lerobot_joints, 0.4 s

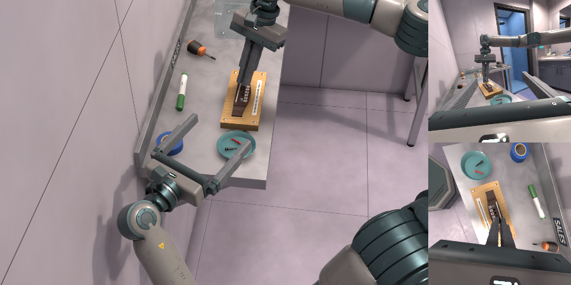R joints 92 -9 -81 37 -84 85 -73, 745 152 56, -2 28 -96, 88 46 12, 6. L joints 9 31 26 113 -67 75 -48, 541 317 124, 47 -88 8, -88 -47 0, 128. Torso joints 560. Camera -264 670 1014, 64 -27 -72, -43 -90 -4
{"right_j1.pos": 91.8, "right_j2.pos": -9.2, "right_j3.pos": -81.4, "right_j4.pos": 36.7, "right_j5.pos": -83.5, "right_j6.pos": 85.1, "right_j7.pos": -73.0, "right_grip.pos": 5, "left_j1.pos": 9.0, "left_j2.pos": 30.6, "left_j3.pos": 26.4, "left_j4.pos": 112.9, "left_j5.pos": -66.7, "left_j6.pos": 74.7, "left_j7.pos": -48.4, "left_grip.pos": 100, "t1.pos": 559.9}

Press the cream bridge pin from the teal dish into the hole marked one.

{"right_j1.pos": 89.7, "right_j2.pos": -2.5, "right_j3.pos": -80.0, "right_j4.pos": 48.4, "right_j5.pos": -83.5, "right_j6.pos": 78.0, "right_j7.pos": -48.5, "right_grip.pos": 0, "left_j1.pos": 9.0, "left_j2.pos": 30.6, "left_j3.pos": 26.4, "left_j4.pos": 112.9, "left_j5.pos": -66.7, "left_j6.pos": 74.7, "left_j7.pos": -48.4, "left_grip.pos": 100, "t1.pos": 559.9}
